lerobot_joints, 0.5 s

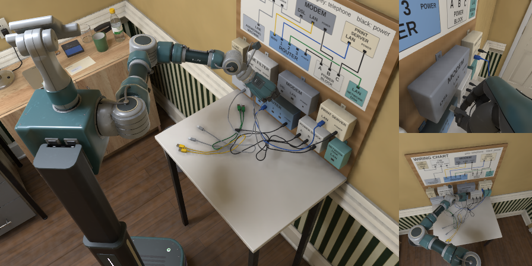R joints 87 -8 99 102 -96 -35 58, 401 -610 261, 34 -38 -86, -71 -70 2, 0, tips 18 37 124, 17 58 125, 6 45 62, -10 43 56, -22 42 51. Torso joints 866. Base. Camera -626 -485 1248, 64 11 -76, 8 -99 -8
{"j1.pos": 86.9, "j2.pos": -8.5, "j3.pos": 98.8, "j4.pos": 101.9, "j5.pos": -95.6, "j6.pos": -34.7, "j7.pos": 57.9, "grip.pos": 0, "thumb_x.pos": 17.8, "thumb_y.pos": 36.5, "thumb_z.pos": 123.9, "index_x.pos": 17.3, "index_y.pos": 58.1, "index_z.pos": 124.9, "middle_x.pos": 6.5, "middle_y.pos": 45.0, "middle_z.pos": 62.4, "ring_x.pos": -10.0, "ring_y.pos": 43.1, "ring_z.pos": 55.8, "little_x.pos": -21.8, "little_y.pos": 41.7, "little_z.pos": 51.2, "t1.pos": 866.2, "forward.pos": 0.0, "left.pos": 0.0, "turn_left.pos": 0.0}

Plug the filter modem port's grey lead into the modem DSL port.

{"j1.pos": 95.3, "j2.pos": -6.2, "j3.pos": 110.4, "j4.pos": 105.8, "j5.pos": -76.4, "j6.pos": -19.0, "j7.pos": 37.1, "grip.pos": 0, "thumb_x.pos": 18.8, "thumb_y.pos": 53.6, "thumb_z.pos": 117.9, "index_x.pos": 19.6, "index_y.pos": 40.6, "index_z.pos": 117.8, "middle_x.pos": 6.4, "middle_y.pos": 45.0, "middle_z.pos": 63.3, "ring_x.pos": -10.2, "ring_y.pos": 43.4, "ring_z.pos": 55.6, "little_x.pos": -21.4, "little_y.pos": 41.7, "little_z.pos": 51.2, "t1.pos": 866.2, "forward.pos": -0.2, "left.pos": 0.1, "turn_left.pos": 0.0}
